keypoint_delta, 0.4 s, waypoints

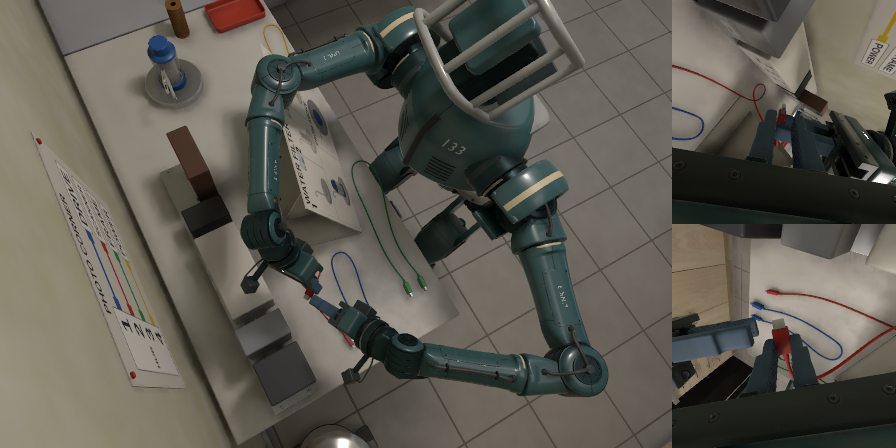R 18 946 209, 43 87 -26, -72 50 48, 16. L 34 935 169, -69 51 51, -49 -85 19, 18. Base. Camera 1134, 7 94 34, 100 -7 0

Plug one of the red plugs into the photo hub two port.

R493551511421541530446514526 L525483479501503499502502499 B500500500
